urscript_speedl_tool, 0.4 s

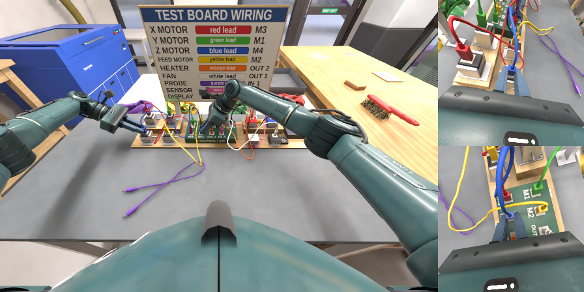R -65 404 474, -58 81 0, 1 1 100, 15. L -312 394 465, 83 56 0, -1 1 -100, 15. Base. Head 0 47. Camera 466, 0 73 69, 100 0 0

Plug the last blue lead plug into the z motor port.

speedl(in_tool([-0.009, 0.000, 0.013, 0.00, 0.00, 0.00]), a=5) # right
rq_move(254) # right
speedl(in_tool([0.001, 0.001, 0.002, 0.00, 0.01, 0.00]), a=5) # left
rq_move(254) # left
set_base([0.000, 0.000, 0.000])
set_head([0.00, 0.00])
